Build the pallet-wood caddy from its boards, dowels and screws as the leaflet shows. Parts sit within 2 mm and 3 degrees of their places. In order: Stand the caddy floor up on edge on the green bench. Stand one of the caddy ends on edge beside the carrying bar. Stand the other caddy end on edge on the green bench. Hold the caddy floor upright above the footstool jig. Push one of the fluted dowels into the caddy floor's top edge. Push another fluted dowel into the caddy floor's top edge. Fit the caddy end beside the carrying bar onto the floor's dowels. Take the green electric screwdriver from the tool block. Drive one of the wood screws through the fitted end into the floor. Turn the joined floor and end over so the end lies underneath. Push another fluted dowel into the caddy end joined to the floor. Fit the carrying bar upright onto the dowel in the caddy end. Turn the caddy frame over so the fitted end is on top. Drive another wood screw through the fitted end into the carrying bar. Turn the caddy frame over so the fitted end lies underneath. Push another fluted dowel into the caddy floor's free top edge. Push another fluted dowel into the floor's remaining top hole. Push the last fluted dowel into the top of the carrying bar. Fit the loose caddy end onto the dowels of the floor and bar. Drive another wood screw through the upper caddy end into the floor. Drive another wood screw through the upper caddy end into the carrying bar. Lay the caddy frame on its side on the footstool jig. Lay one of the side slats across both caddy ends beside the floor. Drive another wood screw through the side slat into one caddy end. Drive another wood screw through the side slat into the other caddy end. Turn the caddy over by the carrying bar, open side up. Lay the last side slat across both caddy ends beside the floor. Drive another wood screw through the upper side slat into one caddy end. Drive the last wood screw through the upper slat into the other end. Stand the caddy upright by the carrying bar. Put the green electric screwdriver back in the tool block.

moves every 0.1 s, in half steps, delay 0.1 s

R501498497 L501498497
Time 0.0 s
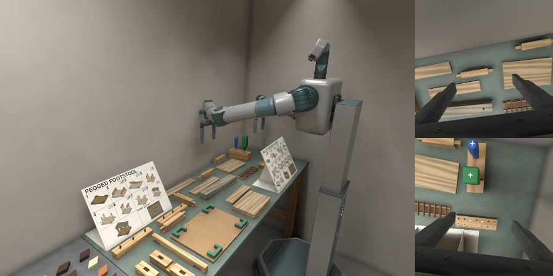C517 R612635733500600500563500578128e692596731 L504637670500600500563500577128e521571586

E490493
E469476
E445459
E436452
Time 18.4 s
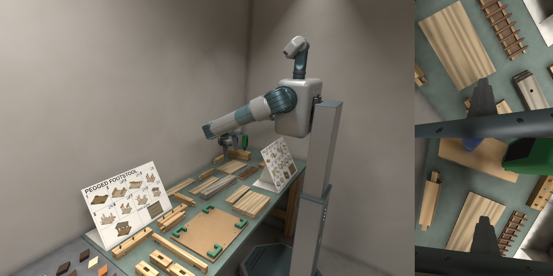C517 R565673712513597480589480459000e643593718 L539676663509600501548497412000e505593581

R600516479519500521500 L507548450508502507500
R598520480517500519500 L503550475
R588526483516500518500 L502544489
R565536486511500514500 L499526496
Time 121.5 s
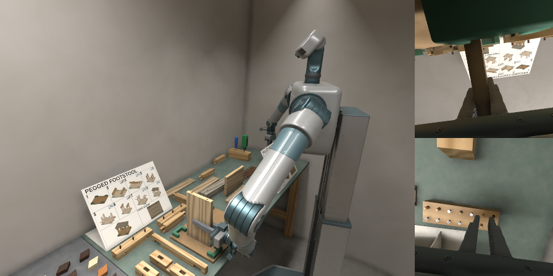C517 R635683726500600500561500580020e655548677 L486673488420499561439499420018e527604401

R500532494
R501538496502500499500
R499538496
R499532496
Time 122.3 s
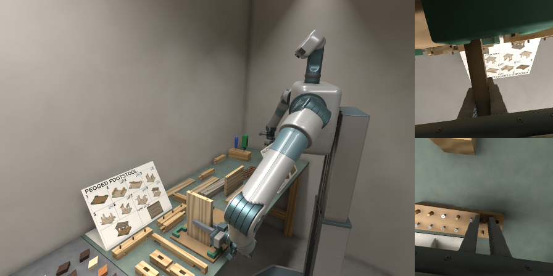C517 R635694725500600500561500580020e648556678 L486673488420499561439500420018e527604401

hold
R501496497500500500480
hold
hold
R499498498
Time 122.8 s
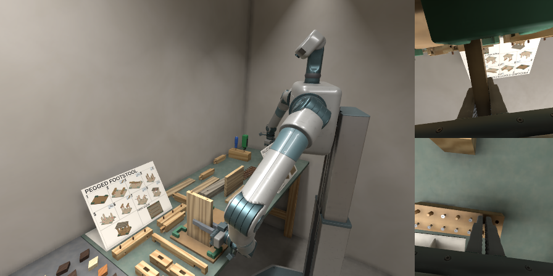C517 R635694725500600500561500580006e648556678 L486673488420499561439500420018e527604401

hold
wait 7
R500496494
hold
hold
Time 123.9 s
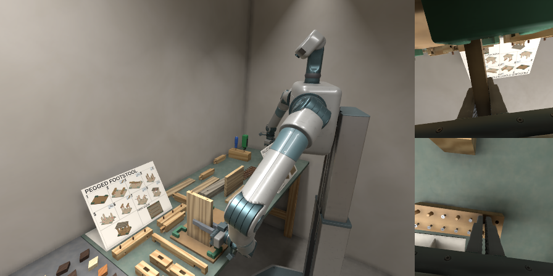C517 R635694725500600500561500580006e649556678 L486673488420499561439500420018e527604401

hold
hold
R501492497
R502486499
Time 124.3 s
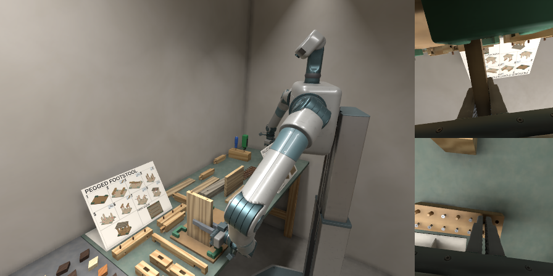C517 R635693724500600500561500580006e649556678 L486673488420499561439500420018e527604401

R502472499501498502500
R502460499
R501444497
R494434489498500501500
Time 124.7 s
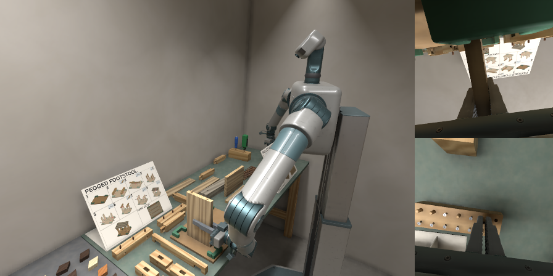C517 R635690725500600500560500580006e651553678 L486673488420499561439500420018e527604401

R482430470497498499500
R465434448496496499500
R447440426495494497500e544462486 Le496498501
R435446413495492497500
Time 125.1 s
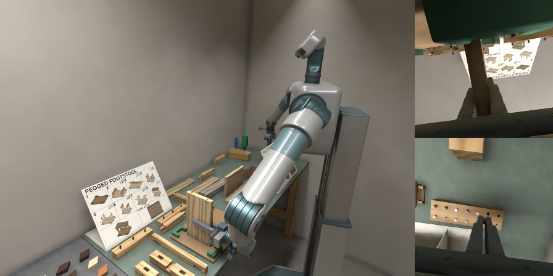C517 R632679721500600499559500581006e659544676 L486673488420499561439500420018e527604401

R431450406492492496500
R432452404492492496500
R431452402492492496500
R431454402492492496500
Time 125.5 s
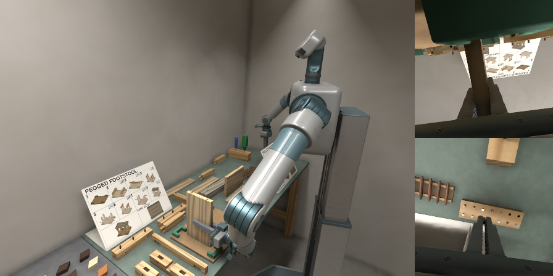C517 R619669703503600496555502584006e665538674 L486673488420499561439500420018e526604402

R433454401491494497500
R435456401491494497500
R435456401491494497500
R435458399491494497500
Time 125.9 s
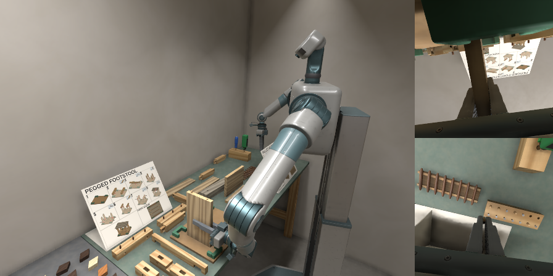C517 R609663689505600492552504585006e665538674 L486673488420499561439500420018e526604402

R437460400489494497500
R439460400489496497500
R441462399489496497500
R440464397489498497500
